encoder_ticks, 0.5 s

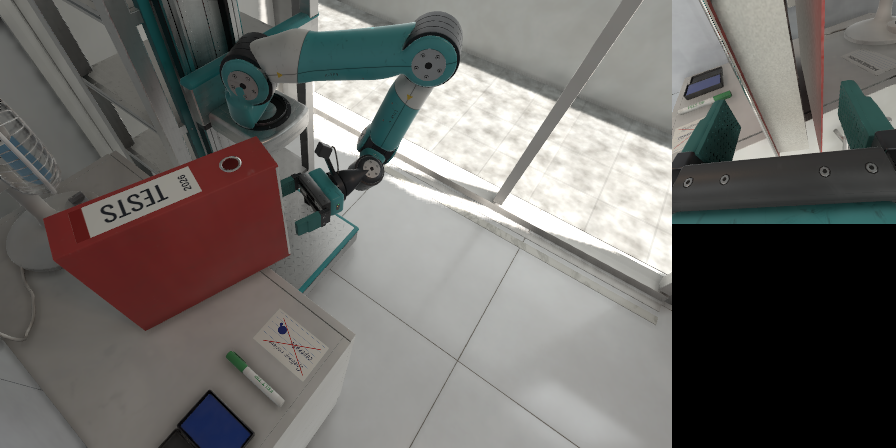R joints -22 67 137 70 38 -57, 437 -242 116, -34 -94 0, -94 34 -3, 94. Torso joints 666. Camera 758 -535 693, -32 46 -83, 79 61 3
1792,2812,3607,2841,2480,1395,94,666

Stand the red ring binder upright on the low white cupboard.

1789,2451,3699,2909,2532,1150,94,666
